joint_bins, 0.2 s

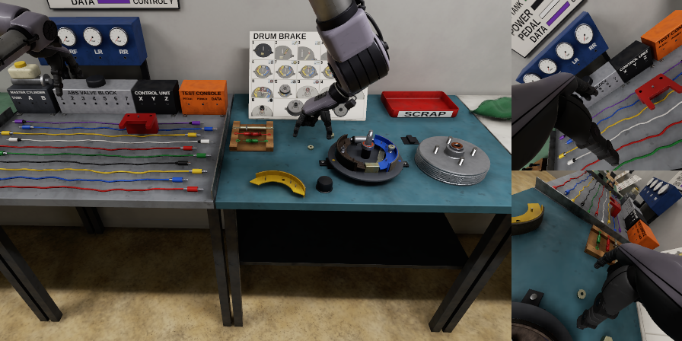R joints -8 32 81 72 -72 -93, 317 -387 56, 0 1 -100, 24 97 1, 61, tips 14 -5 125, 25 99 126, 5 44 74, -11 40 66, -27 38 59. L joints -28 20 129 9 -63 14, 335 328 220, 0 0 -100, -100 0 0, 96, tips 15 12 123, 26 -105 124, 5 -106 125, -16 -106 122, -40 -102 103. Torso joints 706. Base. Camera -588 -223 635, 78 1 -63, 1 -100 -1

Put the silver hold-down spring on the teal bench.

128 128 128 128 128 128 191 128 126 128 128 130 128 128 128 128 128 128 128 128 128 128 128 128 128 128 128 128 255 128 128 128 128 128 128 128 128 128 128 128 128 128 128 128 128 128 128 128
